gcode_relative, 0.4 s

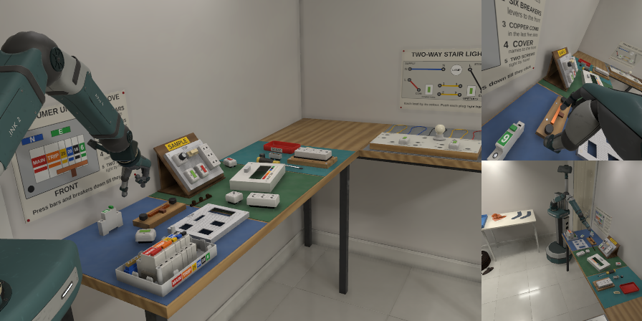R 18 711 133, -31 14 -94, 40 92 0, 39, tips 15 10 124, 15 84 125, 6 44 74. Base. Camera 525 -434 586, -16 94 -31, 99 14 -6

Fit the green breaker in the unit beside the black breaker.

M100 (base) -59.0 0.7 -1.5
